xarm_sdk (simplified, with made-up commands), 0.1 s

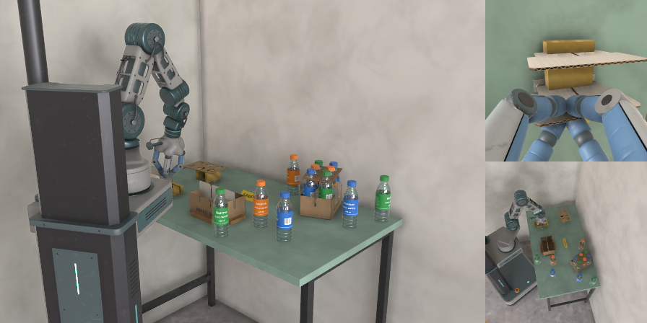R 486 63 101, 14 26 -96, 95 24 21, 4, tips 0 -11 157, 12 0 157, 0 12 157, -12 0 157. Base. Camera -1210 -688 696, 92 25 -29, 26 -97 -1
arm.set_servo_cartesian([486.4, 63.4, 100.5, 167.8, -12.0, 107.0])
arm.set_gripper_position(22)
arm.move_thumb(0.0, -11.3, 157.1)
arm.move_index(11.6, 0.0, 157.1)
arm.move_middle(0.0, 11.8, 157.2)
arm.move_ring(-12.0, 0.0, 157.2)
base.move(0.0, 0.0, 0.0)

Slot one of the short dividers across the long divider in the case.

arm.set_gripper_position(0)
arm.move_thumb(0.0, 9.3, 144.4)
arm.move_index(-18.3, 0.0, 135.7)
arm.move_middle(0.0, -18.7, 135.6)
arm.move_ring(19.5, 0.0, 135.5)
